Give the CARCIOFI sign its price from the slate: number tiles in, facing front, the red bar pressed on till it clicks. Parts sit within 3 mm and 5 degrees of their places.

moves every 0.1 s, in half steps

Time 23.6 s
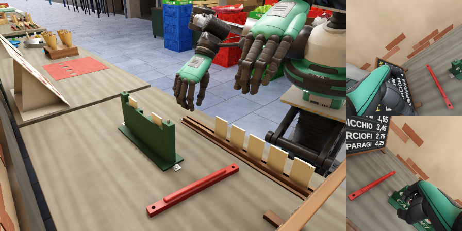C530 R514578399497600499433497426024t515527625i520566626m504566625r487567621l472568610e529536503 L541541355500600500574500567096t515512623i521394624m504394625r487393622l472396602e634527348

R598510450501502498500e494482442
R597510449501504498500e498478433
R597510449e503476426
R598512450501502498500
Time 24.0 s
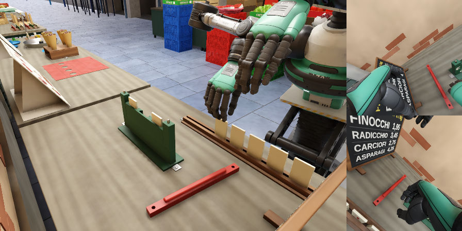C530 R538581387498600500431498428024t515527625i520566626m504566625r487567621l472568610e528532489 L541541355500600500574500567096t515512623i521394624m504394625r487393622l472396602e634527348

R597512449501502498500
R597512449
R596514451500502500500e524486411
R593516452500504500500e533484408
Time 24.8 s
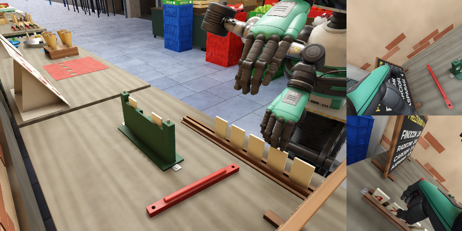C530 R570594370499600501429500429024t515527625i520566626m504566625r487567621l472568610e537530456 L541541355500600500574500567096t515512623i521394624m504394625r487393622l472396602e634527348

R505538498
hold
hold
R499498502
hold
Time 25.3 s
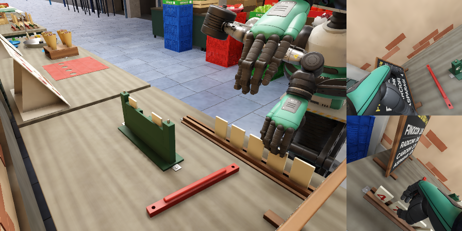C530 R570597370499600501429500429024t515527625i520566626m504566625r487567621l472568610e537532454 L541541355500600500574500567096t515512623i521394624m504394625r487393622l472396602e634527348

hold
R499506502t500504500i501496500m500497500r500498500l500496500
R499514502498500499500t500506500i501493500m500495500r500496500l500494500
R499514502t500506500m500495500r500496500l500494500
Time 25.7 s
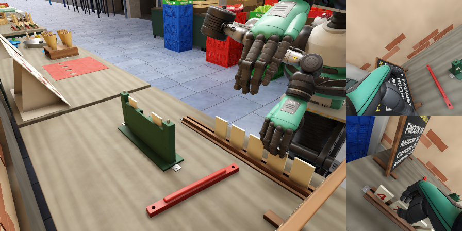C530 R570599370500600500429500429018t515530625i521563626m504564626r487565621l472565610e537533454 L541541355500600500574500567096t515512623i521394624m504394625r487393622l472396602e634527348

R499510502t500506500i500493500m500494500r500496500l500494500
R499506502t500505500i500493500m500494500r500496500l500494500
Rt500505500i500493500m500494500r500496500l501494500
Rt500505499i500493499m500494499r500496500l501494500
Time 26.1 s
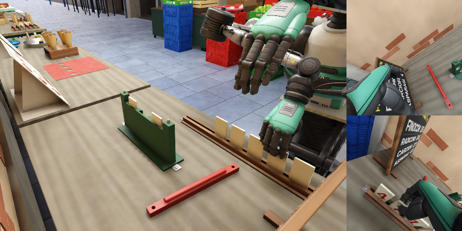C530 R570600370500600500429500429006t516536625i522556626m504557626r487560621l472558610e536534455 L541541355500600500574500567096t515512623i521394624m504394625r487393622l472396602e634527348

Rt499500500i499498499m500494500r500496500
Rt500508497i499494497m500499499r500492500l500494499
R502496501t501516494i499491496m500499498r500490500
R502474501t502522492i499488496m500498498l500497500
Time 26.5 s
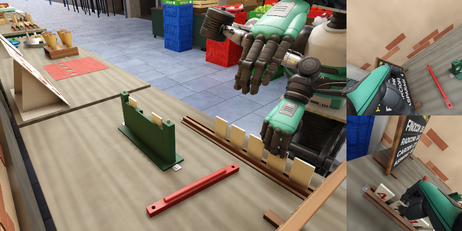C530 R570600370500600500429500429002t515537624i521554626m504554625r487552622l472551609e536534455 L541541355500600500574500567096t515512623i521394624m504394625r487393622l472396602e634527348

R498448499t502520493m500496498r501497499
R486428491i499487495r501496498
R472418483499500497500t501518493i499486494e504468519
R451424483r500497499
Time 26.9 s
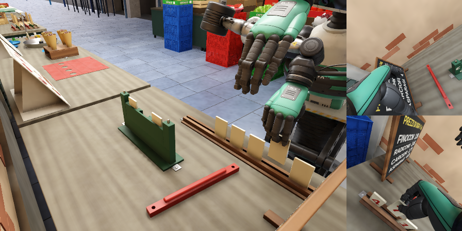C530 R567586368500600499429500429001t516538624i522554626m504553625r487550622l472550609e537528457 L541541355500600500574500567096t515512623i521394624m504394625r487393622l472396602e634527348

R431436491498500499500
R418456518496500499500
R416474547497500497500
R415484560497500497500e473508588
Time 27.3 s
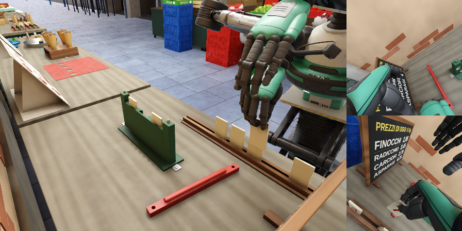C530 R551576372502600498429500429001t516538624i522554626m504553625r487551622l472550609e532528469 L541541355500600500574500567096t515512623i521394624m504394625r487393622l472396602e634527348

R416484562496500499500
R416484562i498487495m500497499r501496498
R417486560499500497500
R417484560497500497500
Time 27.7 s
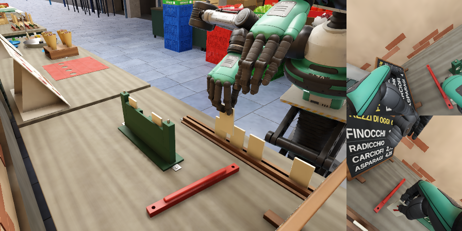C530 R535573383503600496429499429001t516538624i522555626m504553625r487550622l472550609e528532488 L541541355500600500574500567096t515512623i521394624m504394625r487393622l472396602e634527348

R417484560e499518575
R416484562498500499500e505514566
R417482560498500499500e507514565
R417486560499500497500
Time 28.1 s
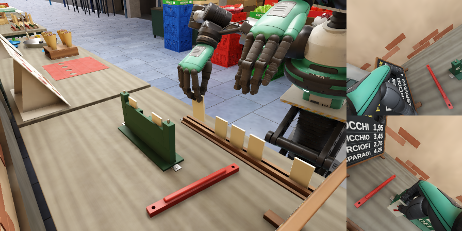C530 R514570398505600494429499429001t516538624i522555626m504553625r487550622l472550609e529536503 L541541355500600500574500567096t515512623i521394624m504394625r487393622l472396602e634527348

R415482560496500499500
R416484562496502499500
R417484560
R417488554498500499500
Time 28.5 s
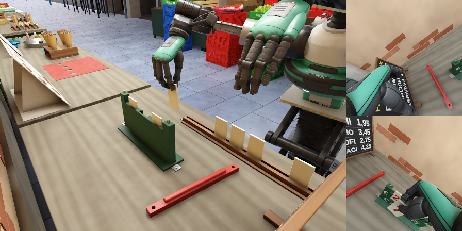C530 R496566411506599492429499430001t516538624i522555626m504553625r487550622l472550609e531540513 L541541355500600500574500567096t515512623i521394624m504394625r487393622l472396602e634527348

R420494542498500499500e506502511
R429504518
R441512492500500500500
R455518477t499518493
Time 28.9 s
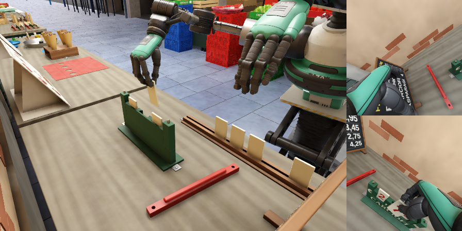C530 R480567415507599491429499429001t516538624i522555626m504553625r487550622l472550609e530540511 L541541355500600500574500567096t515512623i521394624m504394625r487393622l472396602e634527348

R469516475
R483508487
R495502496
hold
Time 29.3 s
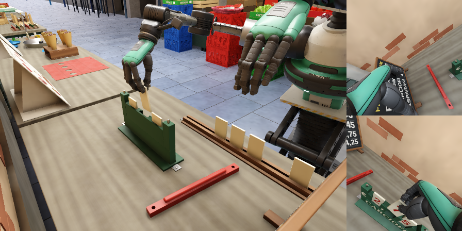C530 R476569412507599491429499429001t516538624i522555626m504553625r487550622l472550609e529540507 L541541355500600500574500567096t515512623i521394624m504394625r487393622l472396602e634527348

hold
R502500501
hold
R499500502497498503500
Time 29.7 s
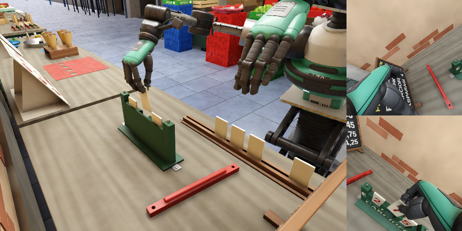C530 R476569412507599491429498429001t516538624i522555626m504553625r487550622l472550609e529540507 L541541355500600500574500567096t515512623i521394624m504394625r487393622l472396602e634527348

R497502501493496508500
R495506502492494510500
R495510502
R495514502
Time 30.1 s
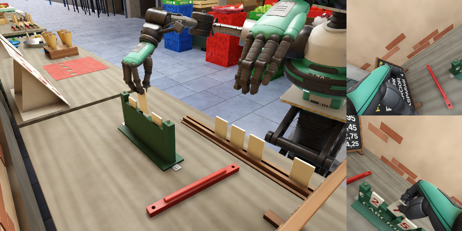C530 R475571412502599487432492427001t516538624i522555626m504553625r487550622l472550609e529542510 L541541355500600500574500567096t515512623i521394624m504394625r487393622l472396602e634527348

R496516500503500503500
R500518496508500507500
R508522490514500509500
R510530491512500509500
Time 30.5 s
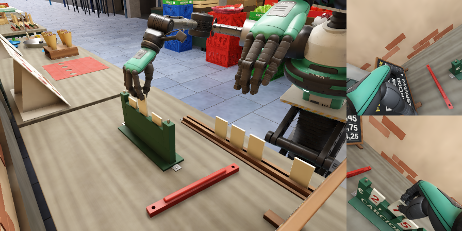C530 R474575412498600492432493427001t516538624i522555626m504553625r487550622l472550609e529543509 L541541355500600500574500567096t515512623i521394624m504394625r487393622l472396602e634527348

R507538494509500505500
R503544499
R502544501e500506504
R502534501
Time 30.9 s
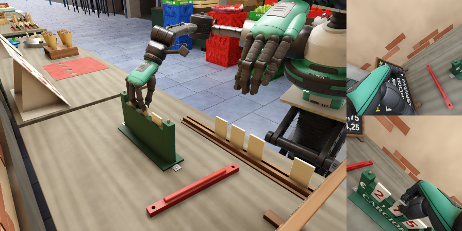C530 R475584411496600496432494427001t516538624i522555626m504553625r487550622l472550609e528544508 L541541355500600500574500567096t515512623i521394624m504394625r487393622l472396602e634527348

R502522501
R500512500
hold
hold
hold
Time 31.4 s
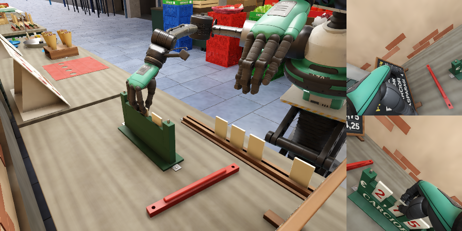C530 R475587411495600496432494427001t516538624i522555626m504553625r487550622l472550609e528545508 L541541355500600500574500567096t515512623i521394624m504394625r487393622l472396602e634527348

Rt499509497i499493497m500499499r501498499
R502500501t500499500i500499500m500499500r500499500
R502478501i500501500m500501500r500501500l500501500
R501452498500498500500t500499500i500502500m500502500r500502500l500502500
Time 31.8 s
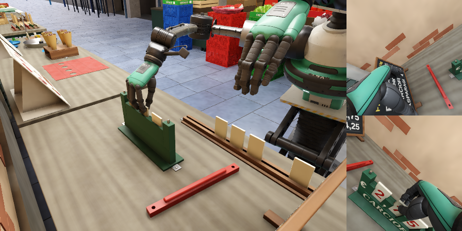C530 R475584411496600496432494427004t516536625i521556627m504554625r487551622l473550609e528544508 L540541355500600500574500567096t515512623i521394624m504394625r487393622l472396602e634527348

R509440486499490502500t500499500i500502500m500503500r500503500l500503500
R521450474502480501500t500498500i500503500m500503500r500503500l500504500 L502498501
R528472461502472501500t500492499i500509499m500509500r500508499l500511500
R533490453501466498500t500488500i500513499m500513500r501513500l500516500
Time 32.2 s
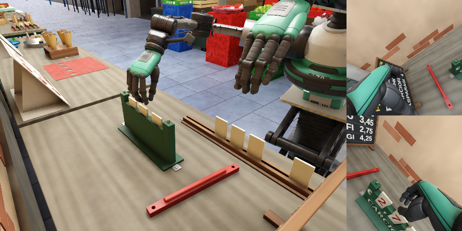C530 R480575404496600496445494417015t516531624i521562626m504560625r487557621l472558609e528542505 L541541355500600500574500567096t515512623i521394624m504394625r487393622l472396602e634527348

R534498451501464498500t499484500i500516499m500516500r501516500l500519500e495492468
R535500453502464501500m500513500l500512500
R535498453502462501500r500511500l500511500
R536500452501462498500t500498500
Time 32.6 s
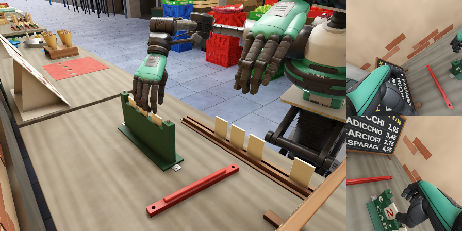C530 R488575394497600497471496404042t515518625i521575625m504575625r488573622l472576610e527541497 L541541355500600500574500567096t515512623i521394624m504394625r487393622l472396602e634527348

R536500452501464498500
R536500452500464500500
R536498452502464501500r500501500
R536500452502464501500
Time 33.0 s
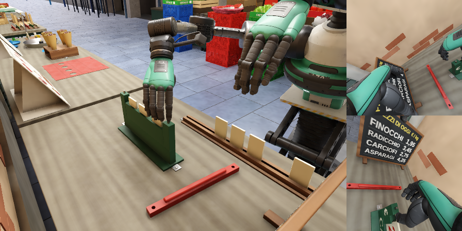C530 R495575383498600498498498400043t515518625i521576625m504576625r488576622l472579610e526543486 L541541355500600500574500567096t515512623i521394624m504394625r487393622l472396602e634527348

R534504451501464498500
R534508451501464498500e508500441
R536518452502464501500e510504440
R535530453502464501500
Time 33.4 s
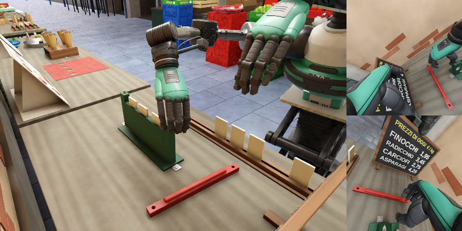C530 R503578373499600499525499403043t515518625i521576625m504576625r488576622l472579610e527544473 L541541355500600500574500567096t515512623i521394624m504394625r487393622l472396602e634527348

R535548453500464500500
R533564453500464500500
R532576456502466501500
R527582463502472501500
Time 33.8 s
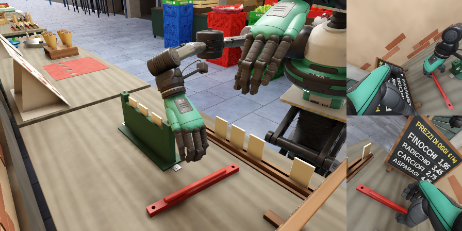C530 R510593363500600500549500413043t515518625i521576625m504576625r488576622l472579610e531551458 L541541355500600500574500567096t515512623i521394624m504394625r487393622l472396602e634527348

R521578474500480500500
R513572483500488500500
R505560493500494500500
R503548497e505516493
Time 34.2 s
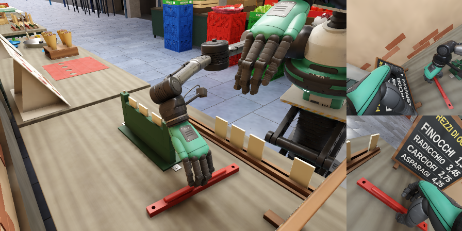C530 R512608360501600500556500417043t515518625i521576625m504576625r488576622l472579610e536558451 L541541355500600500574500567096t515512623i521394624m504394625r487393622l472396602e634527348

R503526499
R500508500
hold
hold
hold
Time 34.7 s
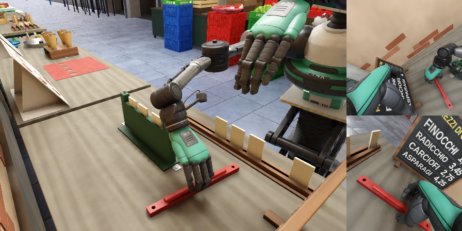C530 R512610360500600500556500417043t515518625i521576625m504576625r488576622l472579610e536559450 L541541355500600500574500567096t515512623i521394624m504394625r487393622l472396602e634527348

hold
R503508499t500506500i500495500m500495500r500495500l500497500
R503520497500498500500
R501528496t500506500i500495500r500495500l500497500
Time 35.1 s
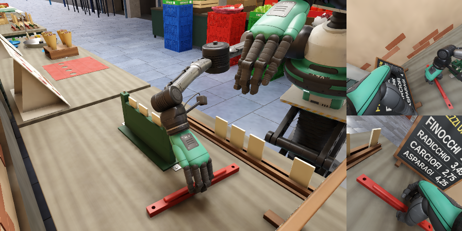C530 R513613359501600500557500418034t515523625i521571625m504572625r488572622l472576610e536560450 L541541355500600500574500567096t515512623i521394624m504394625r487393622l472396602e634527348

R501530498t500505500i500495500m500496500r500495500l500497500
R500524500t500505500i500495500m500496500r500495500l500497500
R500516500t500505500i500495500m500496500r500495500l500496500
R502508501t500505500i500495500m500496500r500495500l500496500
